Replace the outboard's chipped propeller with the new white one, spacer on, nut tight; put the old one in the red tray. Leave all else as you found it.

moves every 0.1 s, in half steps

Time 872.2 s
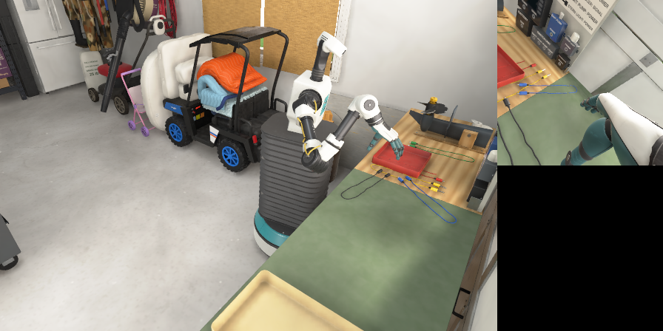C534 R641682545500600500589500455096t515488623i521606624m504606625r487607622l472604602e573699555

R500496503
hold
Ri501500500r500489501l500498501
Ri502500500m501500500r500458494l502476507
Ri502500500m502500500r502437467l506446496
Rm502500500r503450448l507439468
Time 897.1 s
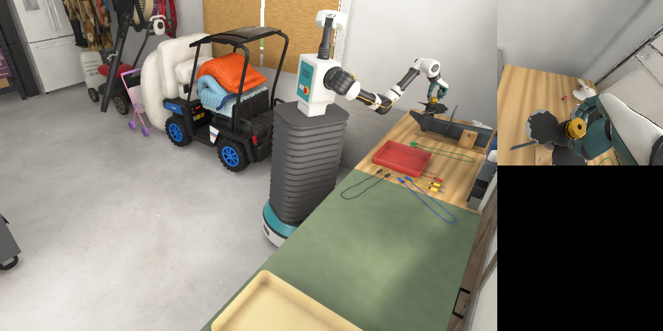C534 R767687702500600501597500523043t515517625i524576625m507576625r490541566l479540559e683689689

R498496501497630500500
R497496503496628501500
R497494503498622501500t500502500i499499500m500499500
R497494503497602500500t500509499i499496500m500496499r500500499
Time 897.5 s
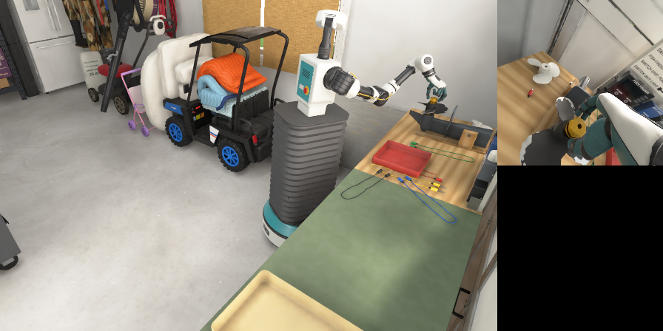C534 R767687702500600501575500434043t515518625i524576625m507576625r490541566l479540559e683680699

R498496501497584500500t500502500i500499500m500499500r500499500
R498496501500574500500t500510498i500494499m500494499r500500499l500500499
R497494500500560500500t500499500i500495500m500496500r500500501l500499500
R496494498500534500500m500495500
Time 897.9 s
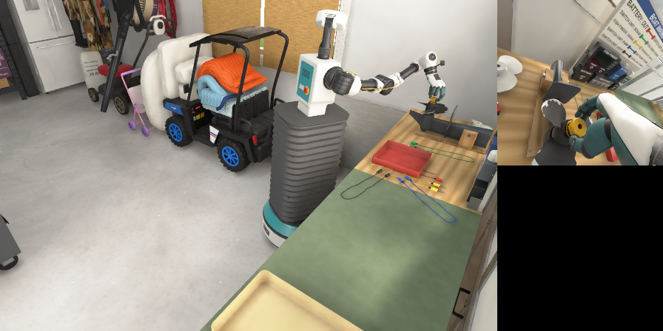C534 R767687703500600500533500405033t515523624i524571625m507572625r490540566l479539559e687664701

R496496501500500500500t501508499i500498500m500497499r501500500
R497496503500466500500t503528492i499490497m499489496r500500497l501501498
R495496504500442500500t504535487i498486495m499486494
R496496501500430500500t503530489i498487496m499487495r500500497l501501497
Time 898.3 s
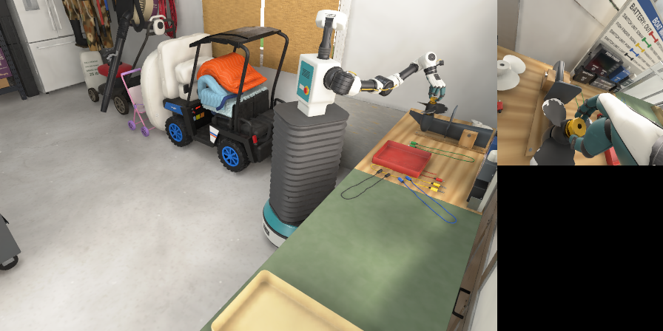C534 R767687703500600500546500411030t516525624i524570625m506571625r490540564l479540558e686669701

R497496500502414499500t502529490i498485496m500485495r500500497
R497496500502396499500t502528490r500500497l500500498
R497496500500378500500t501527491i499486496m500486495r500500497l500500498
R497496500499372498500t502529490r500500497l500500498
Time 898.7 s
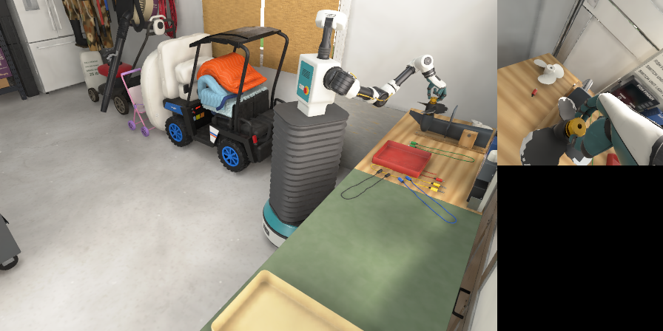C534 R767687703500600501590501457030t516525624i524570625m506570625r490540561l479540555e682684697

R498496501499368498500t502528490l500501498
R498496501499368498500t502530489i498485496m500485495r500501497l500501498
R498496501500368500500
R498496501500368500500
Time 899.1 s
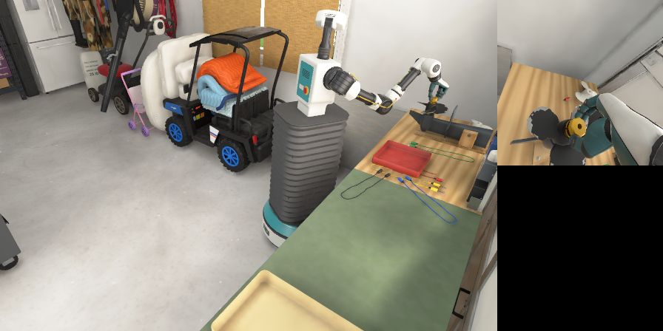C534 R767687702500600499591500541030t515525624i524570625m506570625r490541558l479541552e686689684

R500496503501366502500t501529490i498486497m500487495r499501499l500501499
R500496503501368502500
R498496501503388500500t501528491i499488497m500488496l500501499
R497496503503418500500t501527491m500489496r500501499
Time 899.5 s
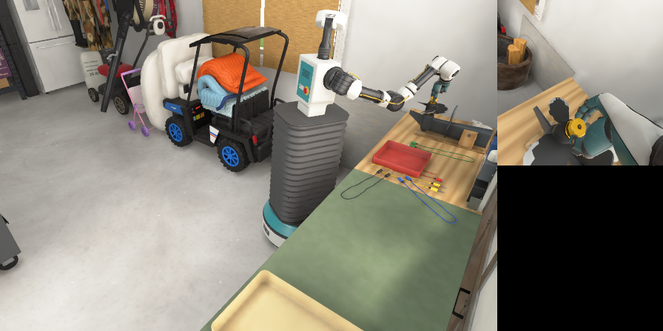C534 R767687702500600500529500596030t516525624i524569625m506570625r490542557l478542551e694677672

R497496503503440500500t500525492i499489497m500489497
R498496504501450502500t500524493m500490497r500501499
R498496504500450500500i498490498
R498496504500458500500t500523493
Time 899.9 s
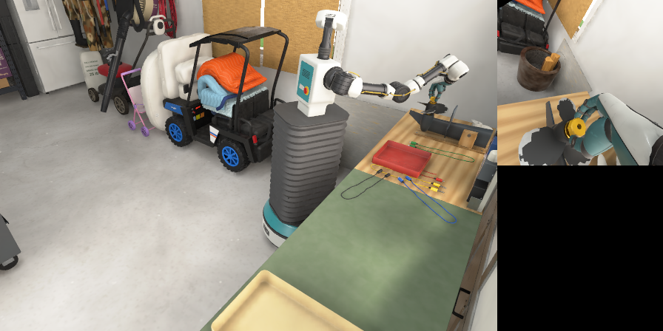C534 R767687702500600501497499600030t516524624i524569625m506570625r490543556l478542551e698664673

R497496503500474500500m500491497
Rt499523493
hold
R495496504498500501500t498524493i499489497m500490497
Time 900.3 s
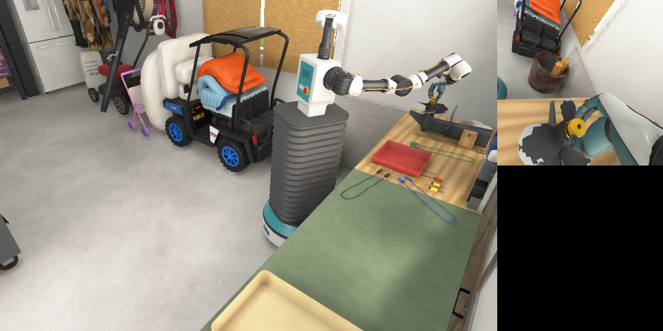C534 R767686702500600501481499598030t516524624i524570625m506570625r490543556l478542551e699657674

hold
hold
R496496501500500500500
hold
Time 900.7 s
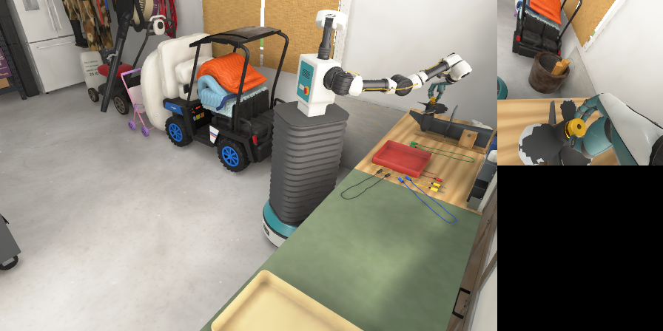C534 R767686702500600501481499598030t516524624i524569625m506570625r490543556l478542551e699657674

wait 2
Rt499523493i498490497
R497496503t499511498i499495499m500495499
R498496504498504501500t500499500i500501500m500501500
R498496504498518501500t500498500i500502500m500502500
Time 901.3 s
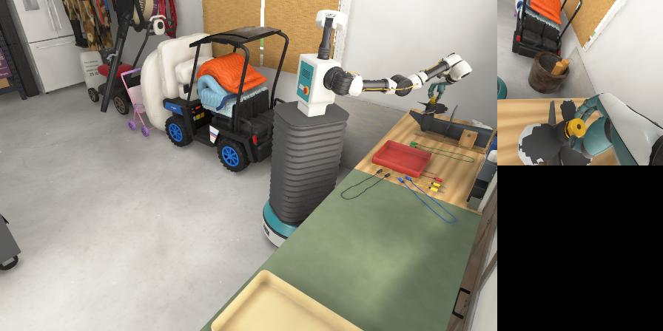C534 R767686702501600501481499598032t516523625i524570625m507570626r490543556l478542551e699657674

R497498503498536501500t500496500i500504500m500505500
R493498501500546503500t499495500i500506500m500505500r500499502l500499502
R493496501501550502500i500504500r500499504l500499503
R494496499500550500500t499498500r500497505l501498505
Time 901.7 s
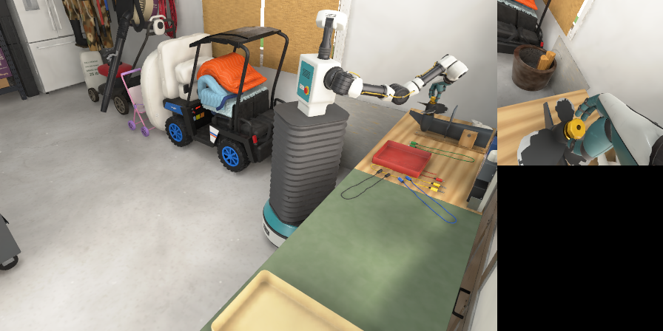C534 R767686703500600501507499600043t516517625i524576625m507575625r490542558l478541553e697670672

R496498501498566501500r500499506l500499503
R496498501498592501500t500501500r500500504l501498504
R497496503500616500500t500501500i499500500r500500504
R495496504500626500500r500500502l501499503
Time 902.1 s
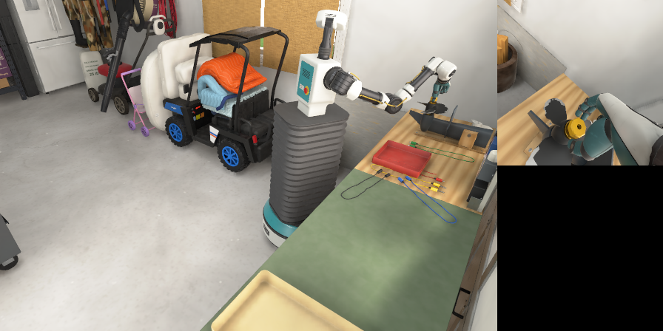C534 R767687702500600500560500580043t515518625i524576625m507576625r490541564l479539558e691684675

R497496503500630500500r500500502
R497496503499632498500
R497496503497632500500
R497496503498632501500
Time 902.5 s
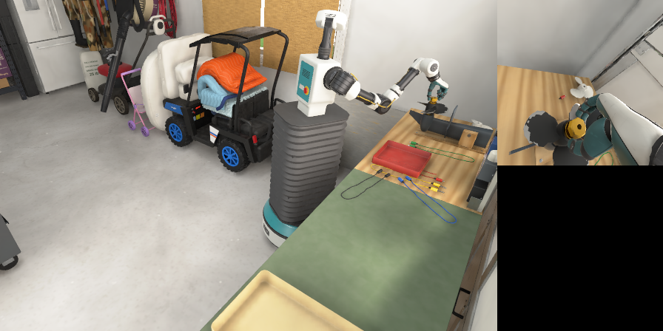C534 R767687702500600501600500505043t515518625i523576625m506576625r490540566l479539559e683689690

R498496501498628501500
R498496501497628500500
R497496503496618501500t500503500i500499500m500498500
R497494503497598500500t501511498i500495499m500495498r500500499l500501499
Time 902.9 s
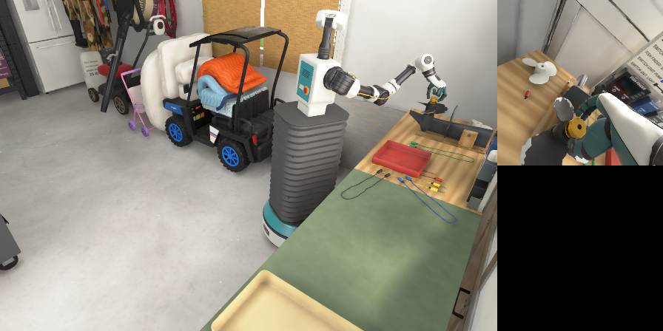C534 R767687702500600500571500430042t515518625i523576625m506575625r490540566l479539559e683679699

R497494503498582501500t500504499i500498500m500498499r500499500l500500501
R497496500500570500500t499500500m500499500l500500501
R497496500500552500500t500497501i500497501m500501501r500500501
hold
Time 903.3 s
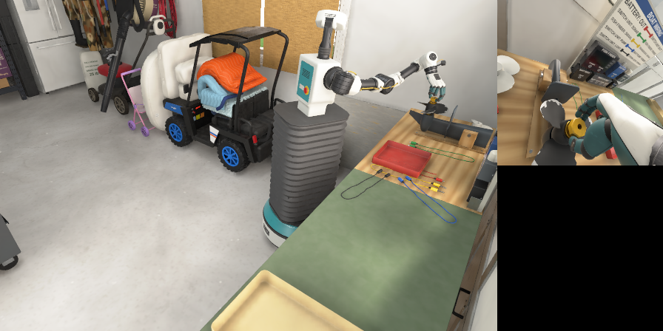C534 R767687702500600500534500406036t515522624i523573625m507573625r490540566l479539560e687663701

R496496501500490500500i500495500
R496496501500456500500t501512498i500494499m500495499r500500499l500500499
R496496501500436500500t503530491i499486496m499486496r500500497l501500497
R496496501500426500500t504542482i498479493m499480492
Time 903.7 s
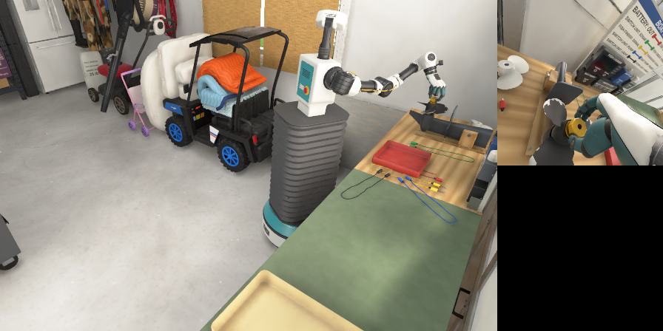C534 R767687703500600500549500413031t516524624i524569626m506571625r490540565l479539559e685671700

R496496501500410500500t502533487i498482494m499485494r500500497l501501497
R497496500502392499500t501525492i498486496m500489496r500500497l501500497
R497496500500376497500t501523493i498487496m500490497r500500497l501500498
R497496500499372498500t501524492r500500497l500500498
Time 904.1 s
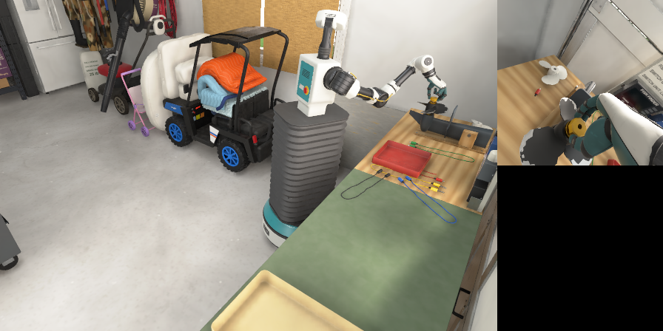C534 R767687703500600501589501453030t516525624i524569625m506570625r490540562l479539555e682685696

R497496500499368498500r500500497l500500498
R498496501500368500500l500500498
R498496501500368500500
R498496501500368500500r500501498l500501498
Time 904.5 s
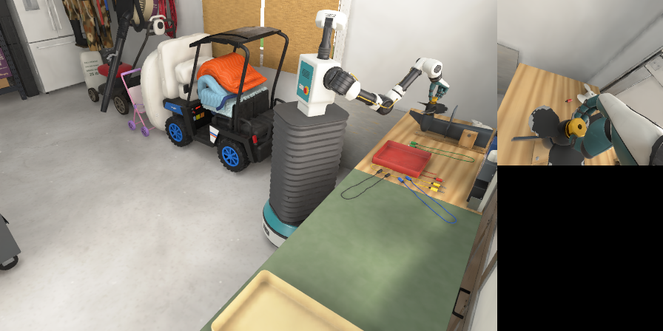C534 R767687702500600500588500547030t516524624i524569625m506570625r490540558l479539553e686688682

R498496501500368500500
R498494501501370502500t500524493i498488497m500491497
R498494501503396500500r499501499l500501499
R498494501503424500500
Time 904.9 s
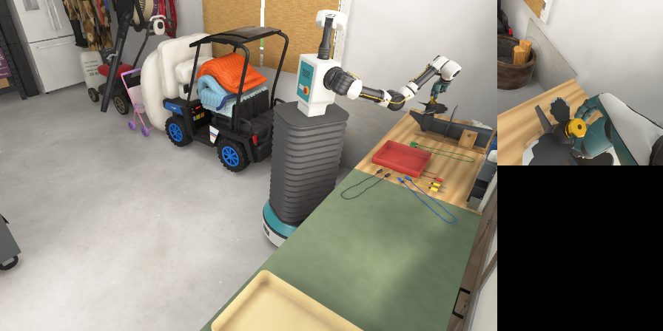C534 R767687702500600500525500597030t516524624i524569625m506569625r490541557l479541551e695676672

R497496503503446500500
R500496503501452502500t499523493r500502500l500501500
R500496503500452500500
R497494503500460500500t499512497i499494498m500496498r500501500
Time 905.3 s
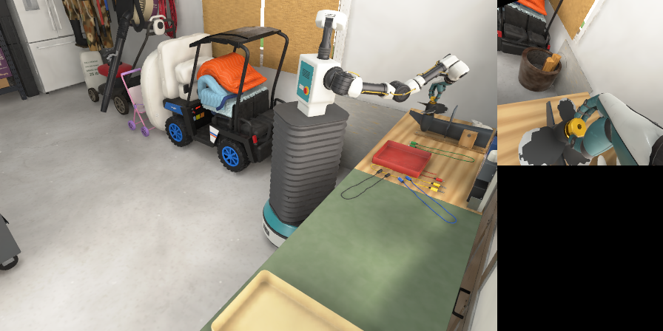C534 R767687702500600501491499600030t517524624i524569625m506569625r490543556l478542551e698663673

R497496503500476500500t499500500i500499500m499500500r500499500l500499500
R497496503498502501500t499498500i500502500m500502500
R497496503498526501500t499496500i500504500m500504500
R496496501498542501500t499495500i500506500m501506500r500499502l501500501
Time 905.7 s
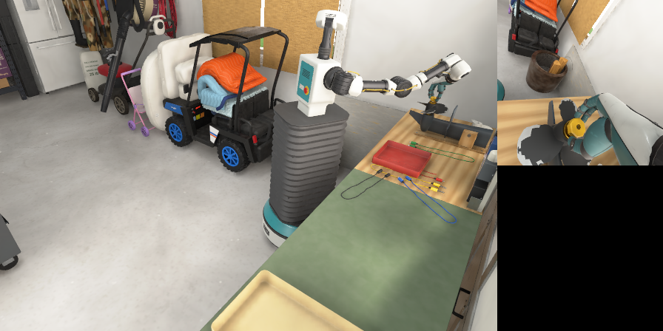C534 R767686703500600500488500599036t517520624i524571625m506571625r490542556l478541551e698660673

R494496499500548500500t499496500m500504501r500499504l501499503
R494494499500548500500t499498500l501497504
R494496499500552500500t499500500r500499506l500499505
R496496501500576500500
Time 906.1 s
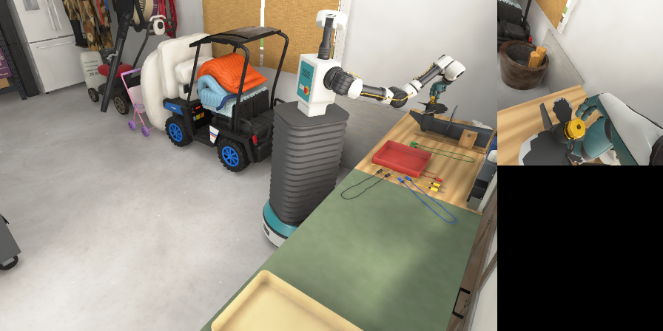C534 R767686702500600500520500598044t516517624i524576625m506576625r490540561l478539555e695674672

R497498503500602500500r500500504l500500502
R495496504500620500500r500500502l501500502
R495496504500628500500r500500502
R497496503500632500500l501500502
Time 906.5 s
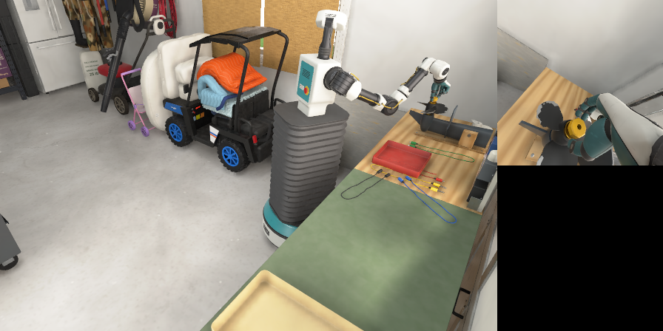C534 R767686702500600501581500559043t515517624i524576625m506576626r490540565l479539558e688687679

R497496503500632500500
R497496503498632501500l500500501
R497498503498632501500
R498496501496628501500
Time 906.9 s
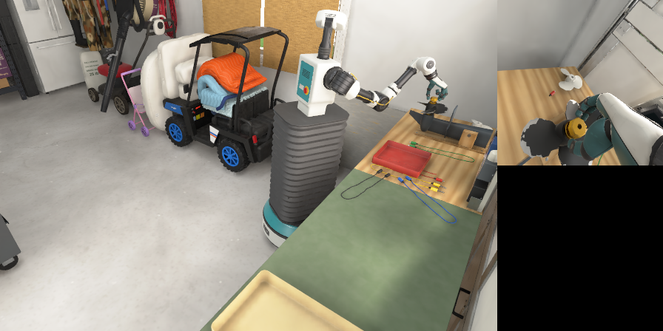C534 R767687702500600502597501476043t515517624i524576625m506576626r490540566l479539560e682687694

R498496501496626501500t500503500i499497500m500497500
R497494503497610500500t500506499m500497499
R497494503497590500500t500502500i500498500m500498500
R497494503500576500500t500507499i500497499m500496499r500501499l500500499
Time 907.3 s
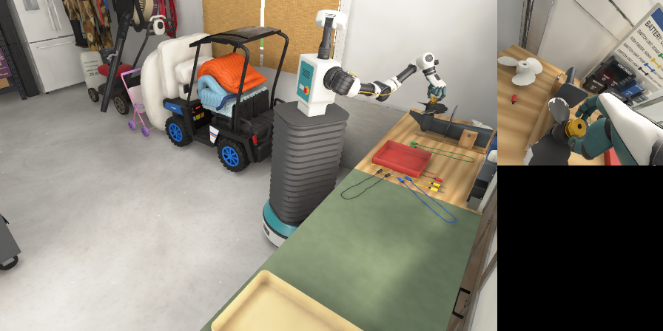C534 R767687703500600500555500417037t515521624i523573625m506573625r490540566l479539560e685673700

R497494500500566500500t500499500i500499500m501500500r500501500l501500500
R497496500500542500500l501500500
Rt500498501
R496496501
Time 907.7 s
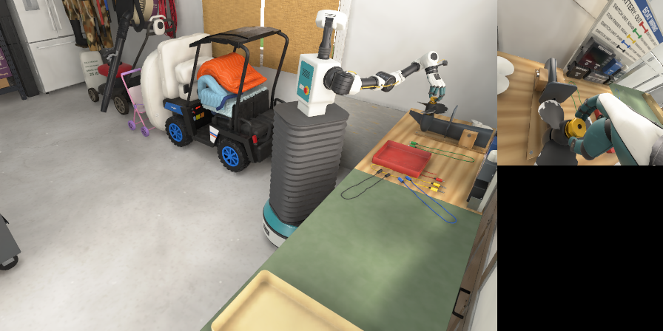C534 R767686702500600500527500404037t515521624i524572625m507573625r490541566l479539559e688661701

hold
hold
Rt500503500i500499500m500499500
Rt500507500i500495500m500495500
R497498503499496498500
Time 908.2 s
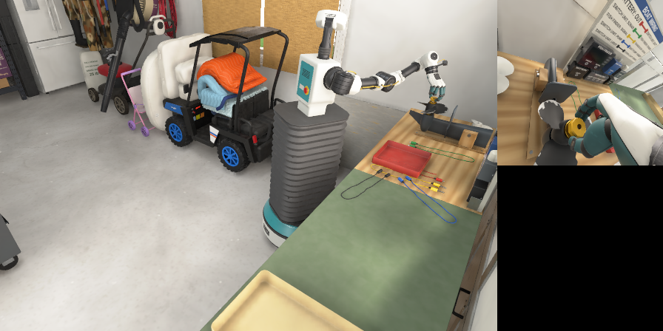C534 R767686702500600500528500404034t515522625i524571625m507572625r490541566l479539559e688661701

R497498503500474500500t500502499i500499500m499500500
R496498501500450500500t501519495i499493498m499493497r500500498l500500499
R496498501500434500500t503532488i498485495m499486494r500500497l500500497
R496496501499422498500t503536486i498482495m500483494
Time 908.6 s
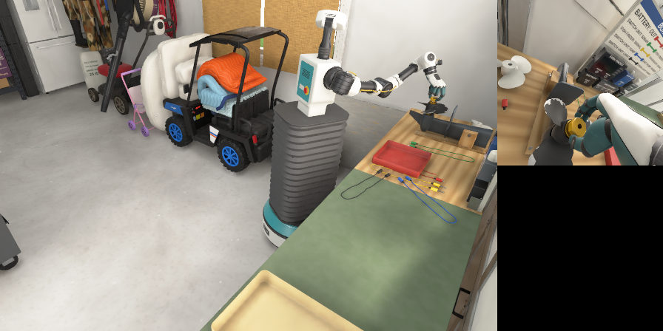C534 R767686703500600500552500415030t516525624i524570625m506571625r490541564l479539558e685672700

R497496500500404500500i498482495r500500497l500500497
R497496500500386500500r500500497
R499496498500374500500t503532488i498483495l501501498
R497496500499368498500t502530489i498485496m500486495r500500497l501501498
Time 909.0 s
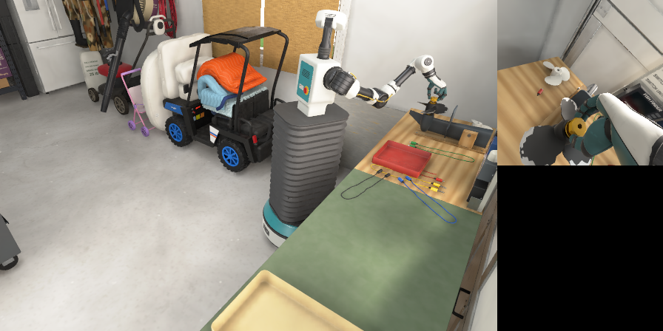C534 R767686702500600500595501469030t515525624i524570625m506570625r490540561l479540555e682685695

R498496501499368498500t502527491i498487497m500487496l500501498
R498496501500370500500t502524492i498488497m500489496r500500497l500500498
R498496501500368500500t501522493i498490497m500490497l500500498
R498496501500368500500t501521494m499491497r499501498l500501498
